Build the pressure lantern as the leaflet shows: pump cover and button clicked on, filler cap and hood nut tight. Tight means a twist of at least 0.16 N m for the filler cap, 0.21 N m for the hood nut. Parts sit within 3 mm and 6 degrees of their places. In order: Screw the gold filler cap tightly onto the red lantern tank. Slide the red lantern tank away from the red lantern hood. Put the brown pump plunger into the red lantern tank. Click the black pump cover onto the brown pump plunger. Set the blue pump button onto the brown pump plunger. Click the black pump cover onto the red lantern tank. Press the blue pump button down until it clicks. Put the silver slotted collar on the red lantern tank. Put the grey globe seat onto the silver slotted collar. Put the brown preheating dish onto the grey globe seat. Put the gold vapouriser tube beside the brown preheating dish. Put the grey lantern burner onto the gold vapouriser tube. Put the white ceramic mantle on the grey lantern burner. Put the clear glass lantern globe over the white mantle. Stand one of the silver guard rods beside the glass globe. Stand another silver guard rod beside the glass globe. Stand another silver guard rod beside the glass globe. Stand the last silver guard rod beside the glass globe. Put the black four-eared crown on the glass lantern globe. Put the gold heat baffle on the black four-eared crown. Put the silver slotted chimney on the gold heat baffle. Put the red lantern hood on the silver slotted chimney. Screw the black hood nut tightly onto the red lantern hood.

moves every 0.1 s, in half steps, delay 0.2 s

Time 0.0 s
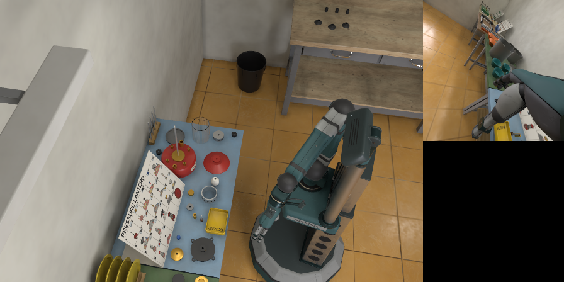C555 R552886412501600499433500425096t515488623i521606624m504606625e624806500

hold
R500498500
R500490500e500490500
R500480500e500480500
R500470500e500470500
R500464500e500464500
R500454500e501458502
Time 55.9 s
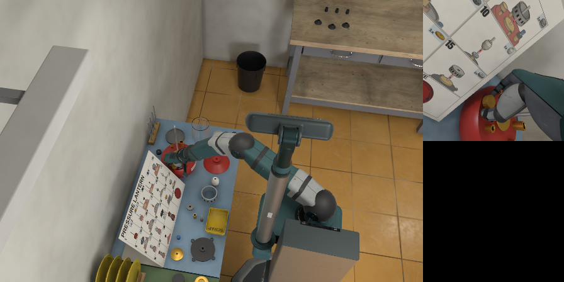C555 R452919509507598520406500535020t515521624i515568625m507543574e525803456

Rt500505500i500501500
Rt500505500i500501500
Rt500505499i501494499
Rt501513496i502483495m500500497
Rt502522492i504474491
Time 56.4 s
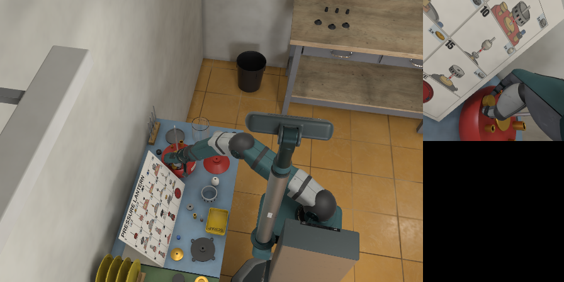C555 R452919509507598519406500535015t515526625i515568626m507544574e525803456

R500500500498502501500t502525491i504474490m500500497
R500498500496504502500m500500497
R501498502493510504500m500500497
R501498502489516505500m500500497
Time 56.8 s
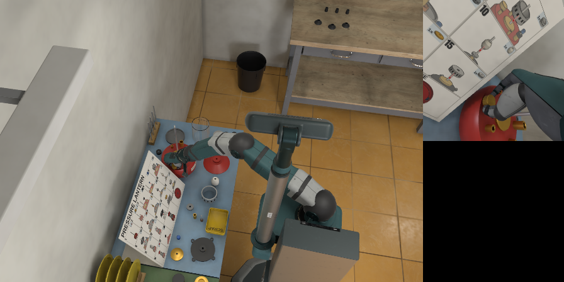C555 R452919509507598519407500536011t515528624i515564625m507544571e525803457

R502498504486522507500m500500497
R502498504482528509500
R503498505481530512500t504524492m500500497
R504498504481532512500
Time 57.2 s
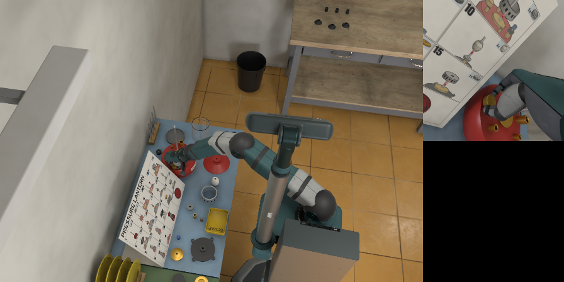C555 R452919509505599510412500547011t514528624i515564625m507544567e525803457

R504498504482532513500m500500497
R504498504483530515500
R506498504485530514500
R506498504486530516500t505524492m500501499
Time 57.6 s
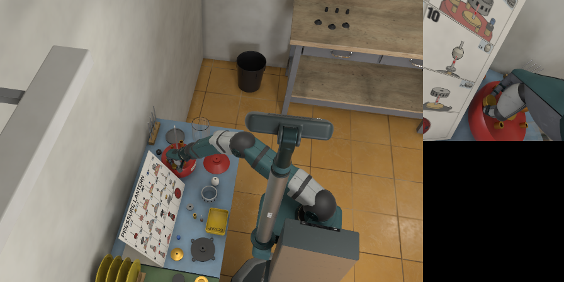C555 R452919509497600496424500565011t514528624i515564625m507544564e526803458

R505498502484530517500
R505498502485530519500
R505500502487530520500
R507500501488528521500
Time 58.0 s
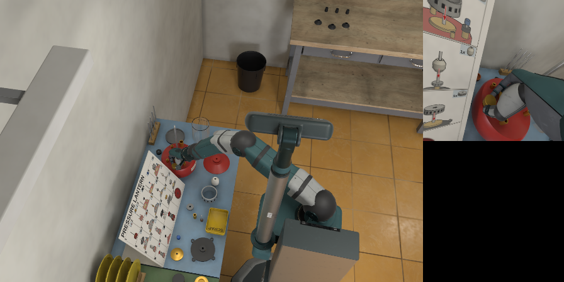C555 R452919509484598488440500580012t515528624i515564625m507545563e527803459

R506500499488528521500
R506500499489528523500
R506500499489526523500
R506500499491522522500
